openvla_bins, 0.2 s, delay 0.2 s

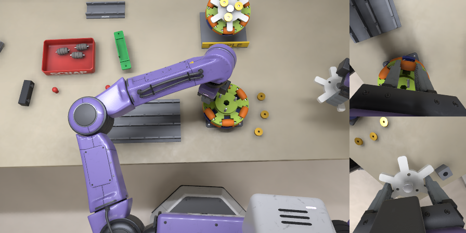R 455 -80 855, -1 28 96, 46 -85 25, 82. L 106 -69 947, 0 29 96, 46 -85 25, 35. Base. Camera 963, 0 -29 -96

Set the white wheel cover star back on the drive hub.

128 128 128 128 128 128 202 128 128 128 128 128 128 132 128 128 128
